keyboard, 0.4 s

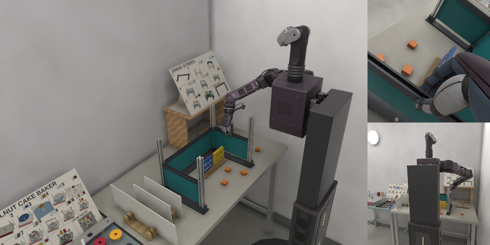R 210 977 1554, 23 97 -3, -60 12 -79, 9, tips 13 28 105, 18 49 106, 4 49 105, -11 48 102, -23 46 91. Base. Camera 1157, -3 50 87, 100 7 0

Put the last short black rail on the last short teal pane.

> f1 s1 k1 x9 little 0 1 0
